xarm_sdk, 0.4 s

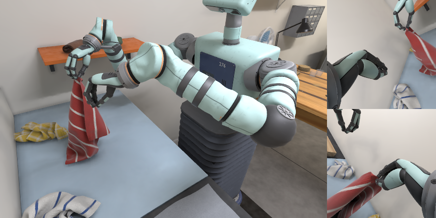R 612 -163 1141, 34 16 -93, 84 39 38, 0, tips 14 35 102, 18 48 104, 4 49 104. L 612 41 1140, 30 -23 -93, -73 57 -38, 0, tips 12 -36 104, 18 -44 105, 4 -44 105. Base. Camera 729 511 1414, -49 -69 -53, -82 56 3
right.set_servo_cartesian([611.8, -163.5, 1140.5, 157.9, 0.1, 114.7])
right.set_gripper_position(5)
right.move_thumb(13.9, 35.1, 102.0)
right.move_index(17.6, 47.6, 103.6)
right.move_middle(3.5, 48.7, 104.1)
left.set_servo_cartesian([612.2, 41.2, 1139.9, -157.9, 0.4, -127.8])
left.set_gripper_position(0)
left.move_thumb(11.6, -35.5, 103.5)
left.move_index(17.8, -43.5, 104.8)
left.move_middle(3.8, -44.4, 104.7)
base.move(0.0, 0.0, 0.0)

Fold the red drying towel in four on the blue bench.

right.set_servo_cartesian([606.1, -162.5, 1131.9, 157.9, 0.1, 114.7])
right.set_gripper_position(0)
right.move_thumb(13.7, 38.0, 101.0)
right.move_index(17.5, 45.0, 102.7)
right.move_middle(3.6, 47.7, 103.7)
left.set_servo_cartesian([610.3, 43.1, 1133.3, -158.4, 0.0, -128.8])
left.move_thumb(12.7, -36.4, 102.9)
left.move_index(17.4, -42.3, 104.5)
left.move_middle(3.8, -45.4, 104.7)
